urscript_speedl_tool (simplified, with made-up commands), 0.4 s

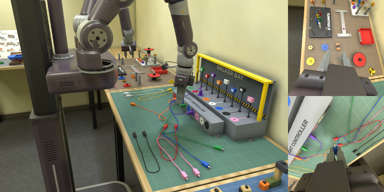R 151 394 907, -8 100 1, -36 -2 -93, 12. L -104 344 1575, -1 78 62, 100 -3 6, 36. Base. Camera 531, 0 38 92, 100 1 0

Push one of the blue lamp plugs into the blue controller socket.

right: speedl(in_tool([-0.073, -0.212, 0.089, -0.06, 0.22, -1.18]), a=5)
right: rq_move(255)
left: speedl(in_tool([0.000, -0.001, 0.001, 0.00, 0.00, 0.00]), a=5)
left: rq_move(158)
set_base([0.000, 0.000, 0.000])
